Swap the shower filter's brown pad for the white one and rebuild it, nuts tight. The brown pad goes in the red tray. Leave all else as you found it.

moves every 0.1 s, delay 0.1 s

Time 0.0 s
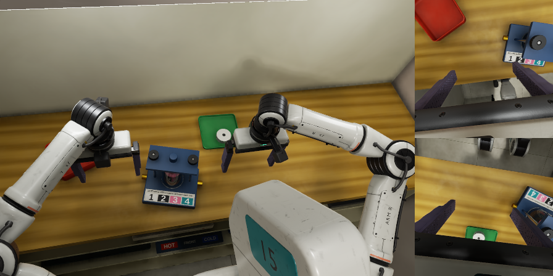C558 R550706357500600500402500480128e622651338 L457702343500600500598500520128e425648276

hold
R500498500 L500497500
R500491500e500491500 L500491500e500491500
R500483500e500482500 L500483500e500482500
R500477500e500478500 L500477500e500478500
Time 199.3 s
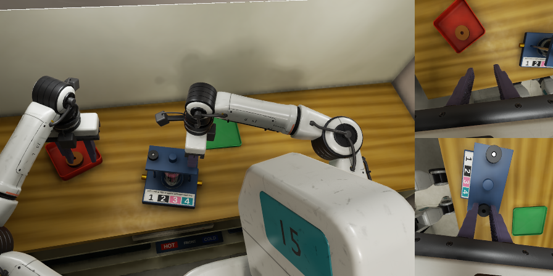C558 R510702358499600500526500597025e584638341 L438697351500600500599500512045e418651282

R502502499500558499500
R501502499500558499500
R501502499500557499500
R501502499500557499500
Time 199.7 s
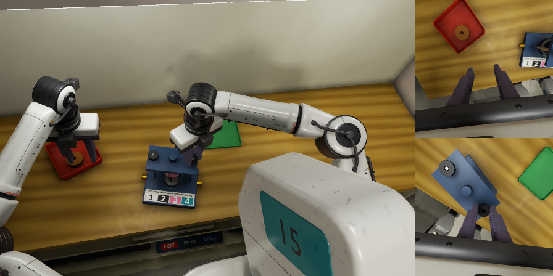C558 R511702358499600500590500544025e584634340 L438697351500600500599500512045e418651282

R501502499500557499500
R501502499500557500500e497488493
R501502499500557499500
R500502499500557499500
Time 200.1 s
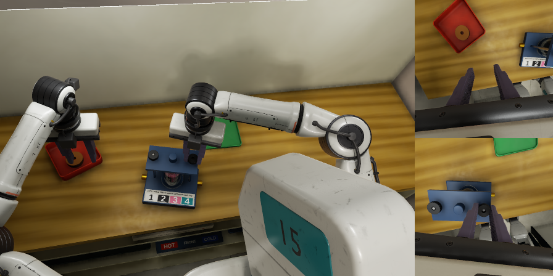C558 R511702358500600500592500462025e583630337 L438697351500600500599500512045e418652282

R500502499500557500500
R500502499500558500500
R500502499500558499500
R500502499500553500510
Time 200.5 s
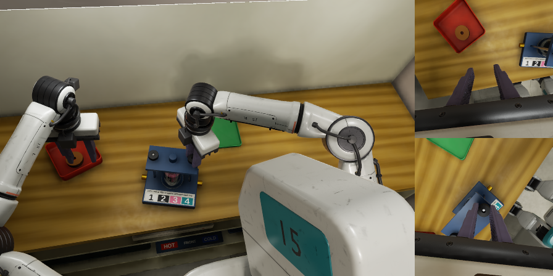C558 R511702358500600500532500405025e581625334 L438697351500600500599500512045e418652282

R500502499500533500500
hold
hold
hold
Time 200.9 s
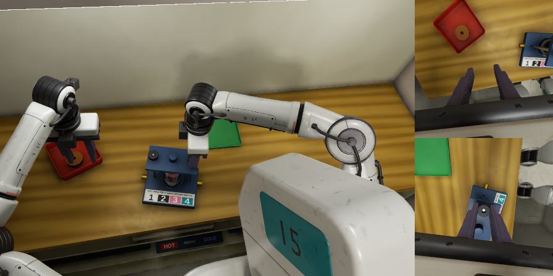C558 R511703358500600500503500400035e581624332 L438697351500600500599500512045e418652282

R500500500500501500500
hold
hold
hold
R499500500500476500500
